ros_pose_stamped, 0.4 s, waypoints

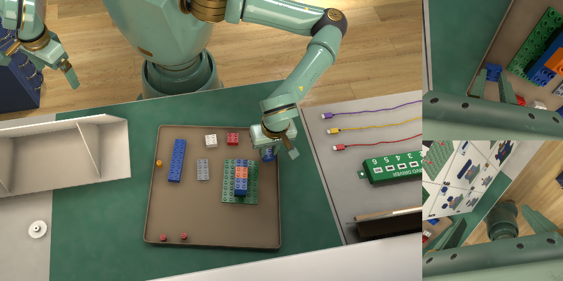R 475 -5 217, 0 0 -100, 0 -100 0, 110. L 310 538 42, 2 0 -100, 68 -73 1, 24. Base. Camera 790 671 978, -40 -27 -88, -52 86 -2
right_pose: {position: {x: 0.4753, y: -0.0045, z: 0.2172}, orientation: {x: -1.000, y: 0.000, z: 0.001, w: 0.000}}
right_gripper: {position: 0.1100}
left_pose: {position: {x: 0.3099, y: 0.5385, z: 0.0415}, orientation: {x: 0.930, y: 0.368, z: 0.008, w: 0.004}}
left_gripper: {position: 0.0245}
base: {forward: 0.0000, left: 0.0000, turn_left: 0.000}

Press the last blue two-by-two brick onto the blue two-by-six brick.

right_pose: {position: {x: 0.4752, y: -0.0049, z: 0.2175}, orientation: {x: -1.000, y: 0.000, z: 0.001, w: 0.000}}
left_pose: {position: {x: 0.3437, y: 0.5182, z: 0.0947}, orientation: {x: 0.954, y: 0.300, z: 0.005, w: 0.000}}
left_gripper: {position: 0.0000}
base: {forward: -0.0001, left: 0.0000, turn_left: 0.000}
